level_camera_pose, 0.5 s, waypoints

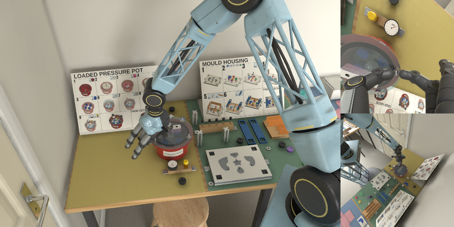R -101 855 867, -9 98 15, -84 1 -54, 11, tips 0 -20 158, 30 111 168, 0 14 161, -30 110 168. Camera 974, -3 64 77, 100 4 0
R475714467491598515416501446011t500500500i500500500m500500500r500500500

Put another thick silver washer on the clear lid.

R475714467491598515416501446030t500491500i500512491m500511500r500512491
